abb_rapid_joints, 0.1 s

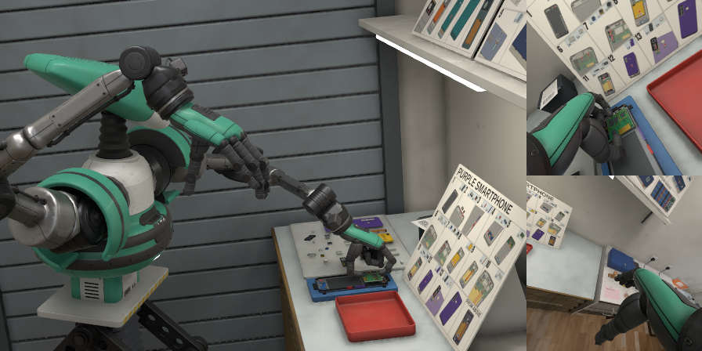R joints 20 118 20 94 -65 83 -167, 415 -413 1301, 0 0 -100, 100 0 0, 96, tips 15 -12 123, 21 106 124, 4 106 125, -13 107 122, -28 104 102. L joints 62 65 -69 114 38 -69 74, 522 257 870, 2 -7 -100, -95 -31 0, 22, tips 17 -21 107, 17 -72 108, 6 -45 64, -10 -42 58, -22 -41 52. Torso joints 256. Base. Camera 797 -1554 1650, -26 93 -27, 96 25 -9
T_ROB_R: MoveAbsJ [20.0,117.6,20.4,94.0,-65.1,83.4,-167.0], vmax, fine, tool0;
T_ROB_R: g_MoveTo 96.0;
T_ROB_R: Set_thumb [14.9,-12.0,123.1];
T_ROB_R: Set_index [21.1,105.6,124.2];
T_ROB_R: Set_middle [3.9,106.3,125.3];
T_ROB_R: Set_ring [-12.5,106.7,121.6];
T_ROB_R: Set_little [-28.1,104.4,102.2];
T_ROB_L: MoveAbsJ [61.5,64.6,-69.1,113.8,38.3,-68.6,74.4], vmax, fine, tool0;
T_ROB_L: g_MoveTo 22.3;
T_ROB_L: Set_thumb [16.8,-20.8,106.7];
T_ROB_L: Set_index [16.9,-71.7,108.1];
T_ROB_L: Set_middle [6.5,-44.6,64.1];
T_ROB_L: Set_ring [-10.5,-41.6,57.6];
T_ROB_L: Set_little [-21.7,-41.4,52.0];
Set_torso [255.9];
Set_base [0.0,0.0,0.0];

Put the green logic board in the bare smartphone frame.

T_ROB_L: MoveAbsJ [61.3,64.9,-69.1,113.9,38.4,-68.0,74.3], vmax, fine, tool0;
T_ROB_L: g_MoveTo 7.1;
T_ROB_L: Set_thumb [16.5,-24.0,105.6];
T_ROB_L: Set_index [16.8,-67.2,106.4];
T_ROB_L: Set_middle [6.5,-44.7,64.1];
T_ROB_L: Set_ring [-10.7,-41.8,57.5];
T_ROB_L: Set_little [-21.1,-40.5,52.5];
